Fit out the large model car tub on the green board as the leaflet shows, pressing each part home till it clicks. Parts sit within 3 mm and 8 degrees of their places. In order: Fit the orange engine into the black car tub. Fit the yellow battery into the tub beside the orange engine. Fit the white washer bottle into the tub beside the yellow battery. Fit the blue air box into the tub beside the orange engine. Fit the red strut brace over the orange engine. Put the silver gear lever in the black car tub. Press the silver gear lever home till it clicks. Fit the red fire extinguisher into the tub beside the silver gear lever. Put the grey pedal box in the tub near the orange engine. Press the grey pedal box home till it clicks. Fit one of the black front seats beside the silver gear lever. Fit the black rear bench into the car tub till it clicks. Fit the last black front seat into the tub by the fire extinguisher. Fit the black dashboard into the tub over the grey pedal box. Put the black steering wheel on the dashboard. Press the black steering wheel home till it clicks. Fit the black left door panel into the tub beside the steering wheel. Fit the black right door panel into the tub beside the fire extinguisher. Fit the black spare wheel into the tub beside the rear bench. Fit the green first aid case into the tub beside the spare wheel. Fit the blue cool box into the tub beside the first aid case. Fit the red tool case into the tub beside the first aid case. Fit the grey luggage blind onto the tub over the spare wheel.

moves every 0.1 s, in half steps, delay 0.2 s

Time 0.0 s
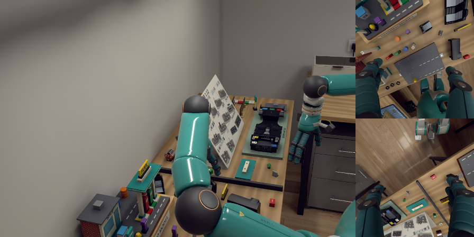C528 R604676511499600500424499435126t500425646i512574647m488574647e674633533 L510665459500600500576500565126t500575645i512426647m488426647e508628387

hold
R500494500e495506505 L500494500e495506503
R500480498e490510512 L502480500e488510508
R500466498502500500500e485506516 L502464498e486504512
R500452500e483498513 L500452498502500502500e488494512
R500446500e482490509 L500446498e492486513
R500452500500500500500e489482504 L500452500e496478511
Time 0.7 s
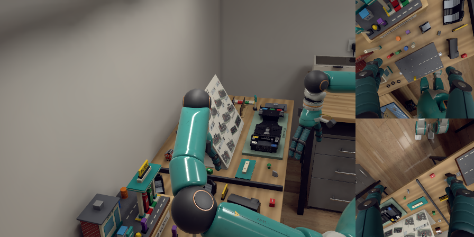C528 R604668511499600501424499435126t500425646i512574647m488574647e671634536 L510658459499600501576500565126t500575645i512426647m488426647e505629390

R500458500e494476501 L500456500e499474508
R500458498e494474499 L500456500e501472506
R500458498e494476499 L502458500e501472506
R500458500e494476497 L500460500e503470505
R500462502e492480497 L500464502e506470503
